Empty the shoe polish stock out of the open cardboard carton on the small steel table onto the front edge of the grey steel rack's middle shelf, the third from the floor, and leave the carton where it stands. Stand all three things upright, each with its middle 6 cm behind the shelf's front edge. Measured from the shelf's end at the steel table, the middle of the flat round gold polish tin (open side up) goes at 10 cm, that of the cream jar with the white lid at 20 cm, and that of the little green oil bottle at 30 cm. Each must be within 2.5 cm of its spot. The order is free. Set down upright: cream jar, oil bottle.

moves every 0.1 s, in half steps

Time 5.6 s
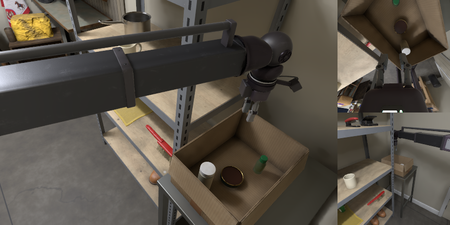C544 R564609362500600500507500400026e540559354

R500558500e500544500
R500558500e500544500
R500560500e500544500
R500556500e500544500
R500556500e500544500
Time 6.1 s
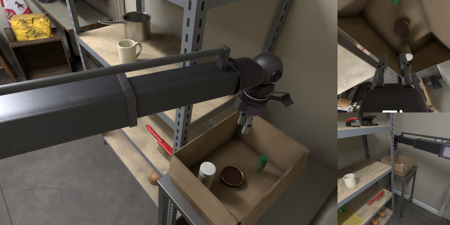C544 R564621362500600500507500400026e540571354

R502556499e500544500
R502556499e500544500
R500556500e500544500
R499558498e498544501
R500558500e500544500
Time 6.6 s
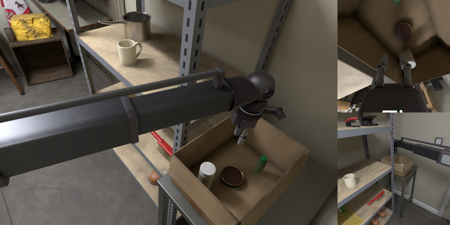C544 R564634362500600500507500400026e541584354

R500558500e500544500
R500558500e500544500
R500558500e500544500
R500556500e500544500
R500558500e500544500
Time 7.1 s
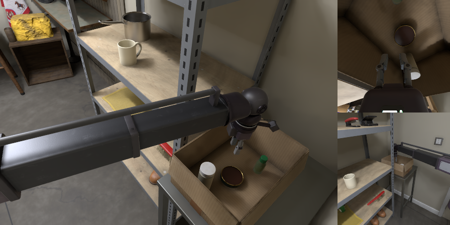C544 R564646362500600500507500400026e541596354

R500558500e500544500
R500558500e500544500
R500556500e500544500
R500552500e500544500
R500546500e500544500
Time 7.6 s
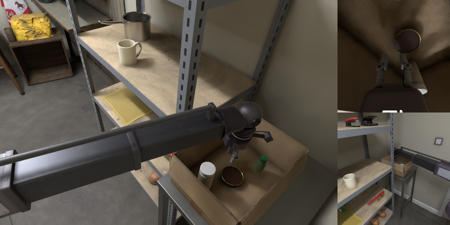C544 R564659362500600500507500400026e541609354

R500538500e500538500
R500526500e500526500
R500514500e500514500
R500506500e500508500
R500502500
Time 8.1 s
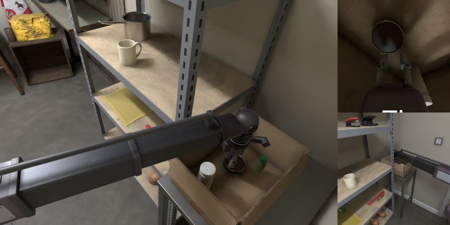C544 R564664362500600500507500400026e541615354

hold
hold
hold
R500500506500492500500
R503500512500482500500
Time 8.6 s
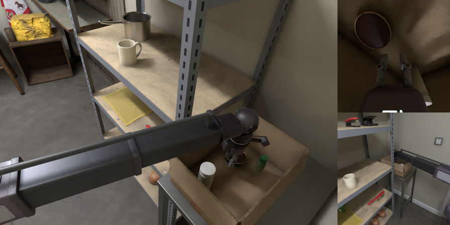C544 R564664363500600500511500401026e541615354

R504500520500472500500
R504500524500466500500
R505500528500464500500
R505500528500464500500
R505500526500466500500
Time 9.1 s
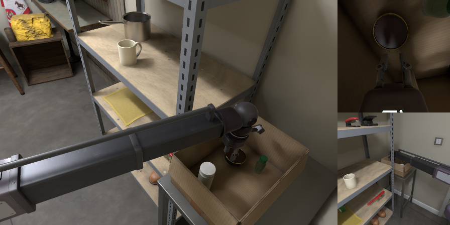C544 R566664370500600500541500409026e542615360

R505500522500468500500
R502500516500476500500
R503500512500484500500
R501500508500492500500
hold
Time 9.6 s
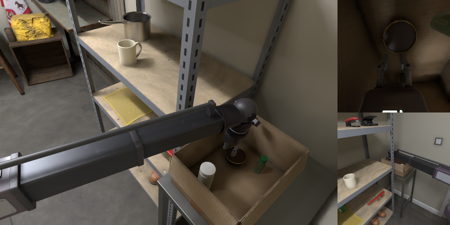C544 R566664373500600500555500417026e543615364

hold
hold
R499500498500492500500
R499500498500482500500
R501500497500472500500
R501500497502466499500
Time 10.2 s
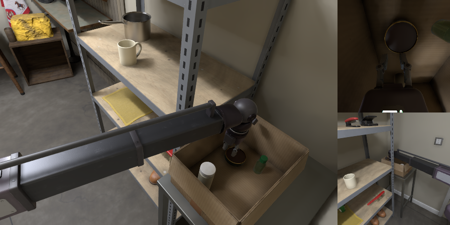C544 R566664373500600500567500426026e543615364

R500500496502464499500
R500500496500462500500
R501500497500462500500
R501500497500464500500
R498500496500464500500
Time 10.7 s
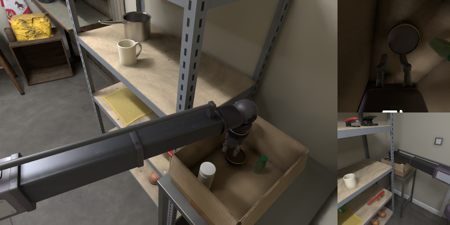C544 R567664372500600500588500453026e543615363

R498500496500464500500
R501500497500464500500
R501500497500464500500
R500500496500464500500
R500500496500462500500
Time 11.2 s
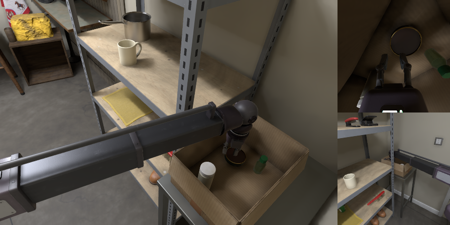C544 R566664371500600500599500486026e543615362

R501500497500462500500
R499500498500464500500
R498500496500464500500
R500500496500464500500
R501500497500464500500
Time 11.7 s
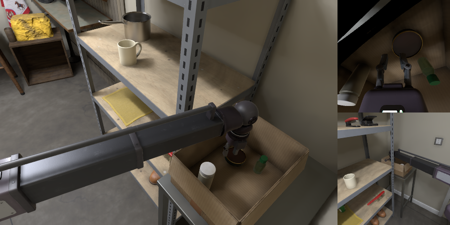C544 R566664370500600500598500520026e543615362

R501500497500464500500
R501500497500466500500
R501500497500470500500
R499500498500476500500
R499500498500484500500
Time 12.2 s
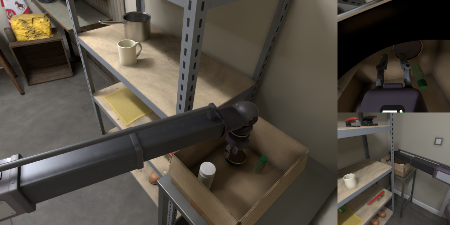C544 R567664370500600500589500546026e543615361

R499500498500492500500
hold
hold
R500502500
R500510500e502512499
R500526500e502526499
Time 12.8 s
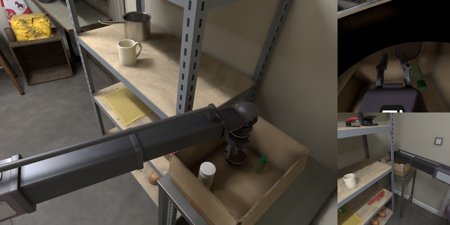C544 R566665369500600500588500548026e543616361

R501536502e502536499
R501534502e502534499
R500520500e502522499
hold
hold
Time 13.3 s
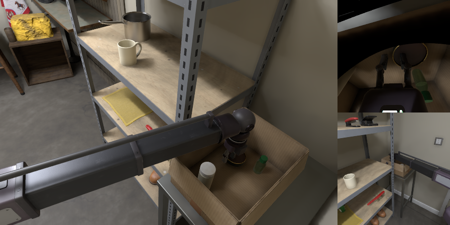C544 R566671370501600500588499548026e543623361

R500502500499500503473
hold
hold
hold
hold
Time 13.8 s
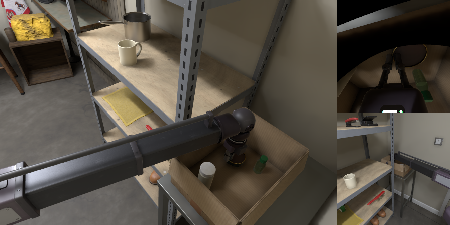C544 R566671369500600500588500548003e543622361

hold
hold
hold
hold
R503496501e502494499
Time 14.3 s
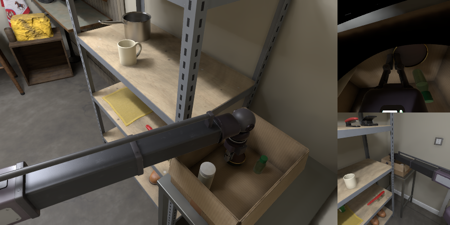C544 R566671370500600500588500548002e543622361

R503484501e502482499
R502468499e502468499
R499454498e499460498
R500446500e499454498
R500440500e497454499
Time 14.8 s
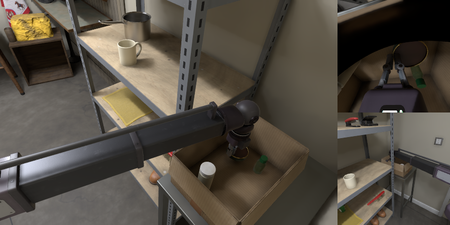C544 R567662370500600500588501548002e543614361

R500440500e497456499
R500442500e497456499
R500442500e497456499
R500442500e497456499
R500440500e497456499
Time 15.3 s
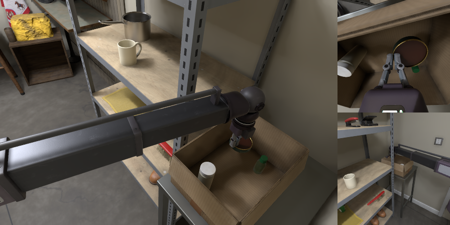C544 R567649370500600500588501548002e543601361

R500440500e497456499
R500440500e497456499
R500442500e497456499
R500442500e497456499
R500442500e497456499
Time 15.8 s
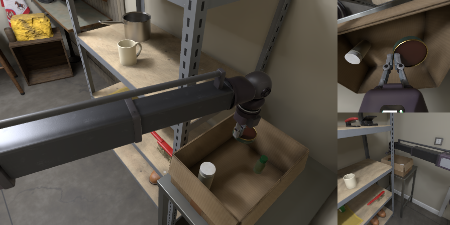C544 R567637370500600500588501548002e543589361

R500446500e497456499
R500454500e497456499
R500468500e497470499
hold
hold
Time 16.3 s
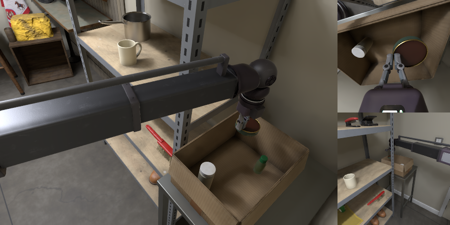C544 R567629370500600500588500548002e543580361

hold
hold
hold
R478500488502508499500
R452500474502518499500
R425498462500528500500
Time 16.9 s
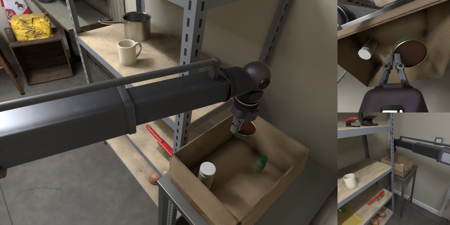C544 R560629366500600501592500540002e538580358

R409498458498534501500
R401500461500538500500
R397498465500538500500
R395498472500538500500
R395500481498538501500
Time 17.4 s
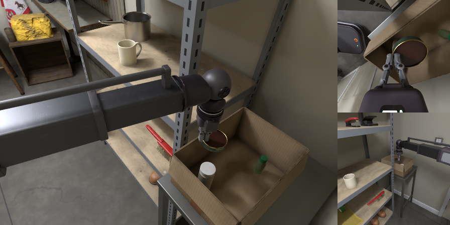C544 R533629357500600500600500506002e512580348

R394500495498538501500
R393500508500538500500
R399500527500538500500
R406500544500538500500
R415500562500540500500
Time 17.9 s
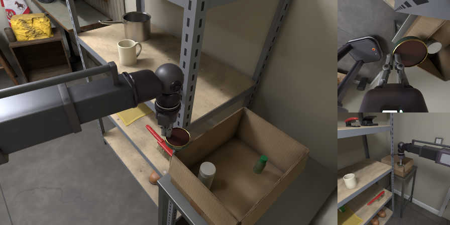C544 R505629363501600500596499471002e485580351

R425500575501540502500
R442500589501538502500
R460500597500538500500
R487500603500538500500
R509500605500538500500
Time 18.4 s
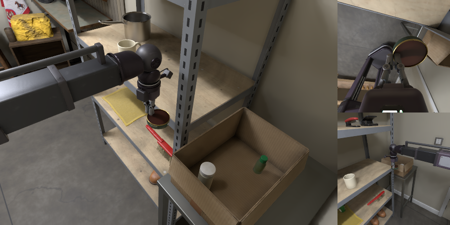C544 R495629388500600500579500439002e474580371

R534500601500538500500
R551500591502536499500
R563500578502526499500
R561500563500512500500
R550500546500504500500
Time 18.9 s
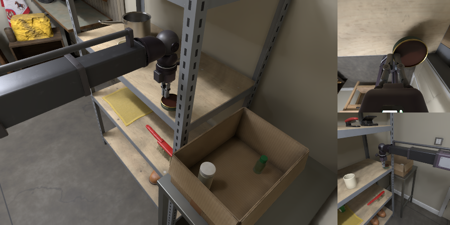C544 R509629410500600500563500422002e487580393

R537500532
R521498515
hold
hold
hold
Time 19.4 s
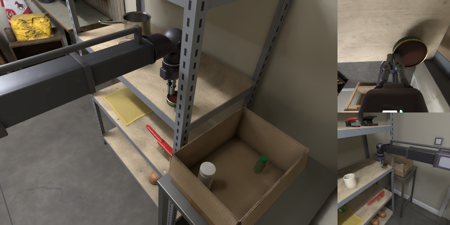C544 R512629413500600500563500422002e492580397

R500502500
R500510500e500512500
R500524500e500526500
R500534500e500536500
R500532500e500534500
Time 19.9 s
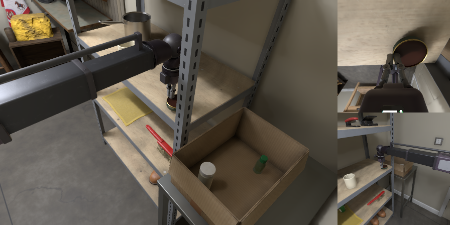C544 R512634413500600500563500422002e492584397

R500518500e500520500
hold
hold
R500500500500500500510
R500500500500500500507
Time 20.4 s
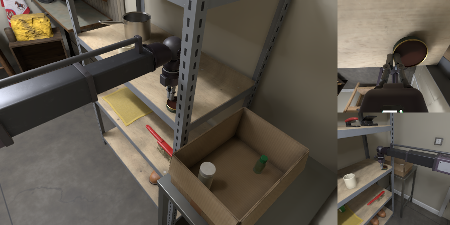C544 R512635413500600500563500422005e492587397

hold
hold
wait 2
R500498500
R500490500e502490499
R500480500e502480499
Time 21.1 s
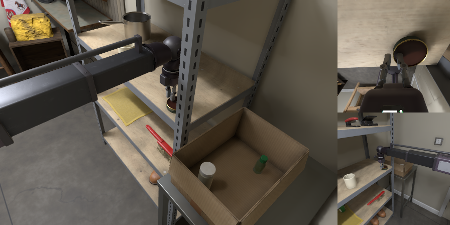C544 R512635413500600500563500422013e492586397

R500478500e502480499
hold
hold
hold
hold
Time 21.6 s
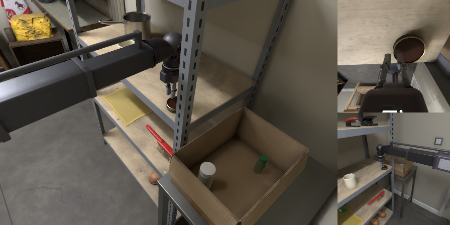C544 R512632413500600500563500422013e492583397

R497500497500500500540
R484500483500500500540
R467500464500500500540
R452500438500500500538
R444500419
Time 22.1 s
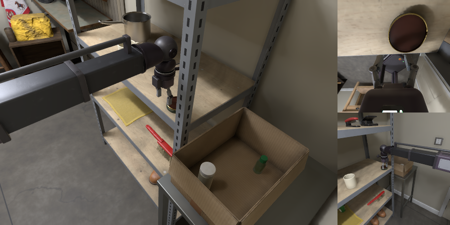C544 R504632403500600500563500422053e486583390

R449500409
R460500404
R480500400
R499500399
R524500401
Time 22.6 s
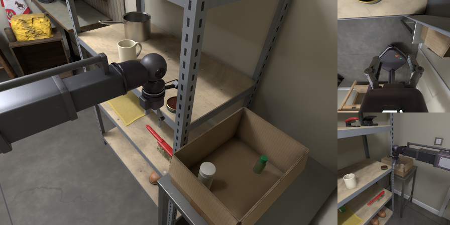C544 R498632376500600500563500422060e477583366

R544500408
R561500418
R575500430
R588500446500500500500
R598500459
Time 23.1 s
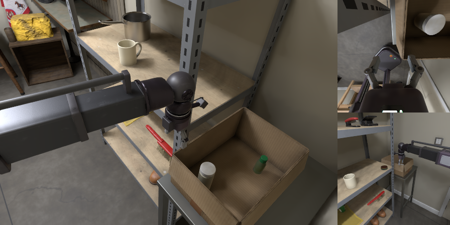C544 R517632357500600500563500422060e492583348

R601500473
R603500483
R605500491
R606500495
R607500501
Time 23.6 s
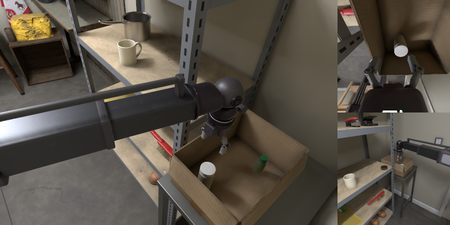C544 R546632354500600500563500422060e519583346

R606500503
R603500509
R602500511
R603500513
R604500515
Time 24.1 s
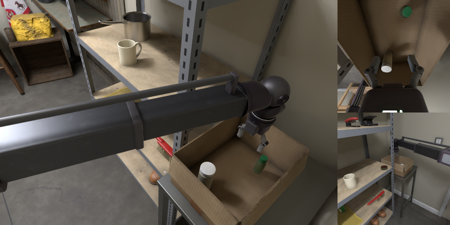C544 R574632357500600500563500422060e547583349

R598500516
R584500515
R564500512
R545500509
R524500505
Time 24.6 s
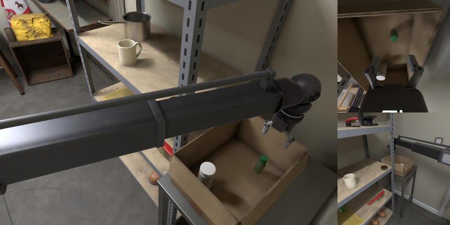C544 R592632360500600500563500422060e567583353

hold
R500500500
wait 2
R500508500e500510500
R500524500e500524500
R500540500e500538500
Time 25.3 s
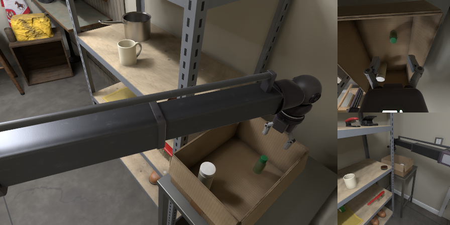C544 R592634360500600500563500422060e568585353

R500552500e500544500
R500560500e500546500
R500556500e501544502
R500556500e501544502
R500556500e500544500
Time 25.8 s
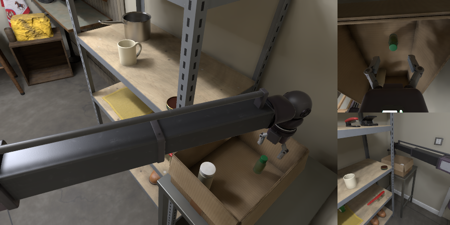C544 R592647360500600500563500422060e568598353

R500552500e500544500
R500538500e500538500
hold
hold
hold
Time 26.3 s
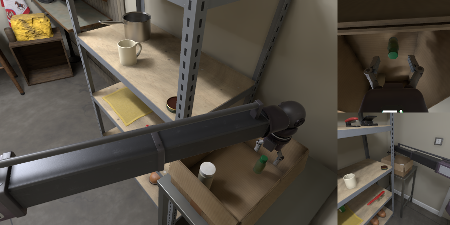C544 R592654360500600500563500422060e568605353

R500500500
hold
R500502500
R500510500e500512500
R500528500e500528500
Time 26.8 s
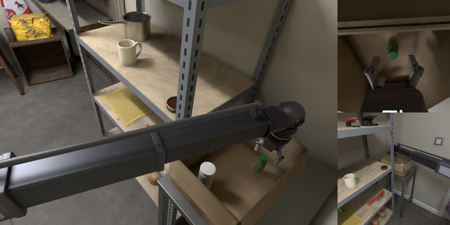C544 R592655360500600500563500422060e568606353

R500544500e500540500
R500552500e500546500
R500550500e500546500
R500542500e500544500
R500528500e500528500
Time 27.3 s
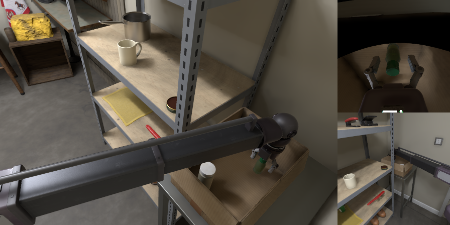C544 R592667360500600500563500422060e568618353

hold
hold
hold
hold
R500498500500500500460
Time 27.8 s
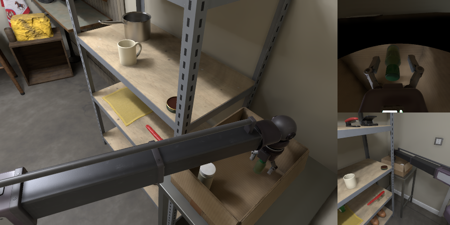C544 R592668360500600500563500422060e568619353

hold
R500500500
hold
hold
hold
